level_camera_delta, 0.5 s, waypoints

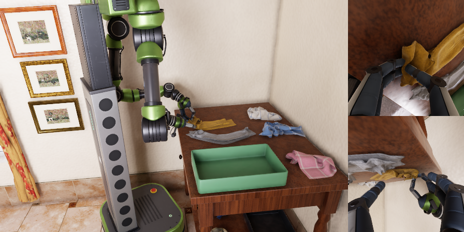R 31 719 1357, 41 56 72, -87 0 49, 90, tips 0 -54 145, 12 53 147, -12 53 147. L 66 756 1503, 34 92 -19, 81 -39 -45, 0, tips 0 6 141, 12 -10 145, -12 -10 145. Base. Camera 1542, -2 43 90, 100 5 0

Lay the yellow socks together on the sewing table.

R500500500500500500501t500500500i500500500m500500500 L504483499519500534501t500479487i500520490m500521489 B500500500
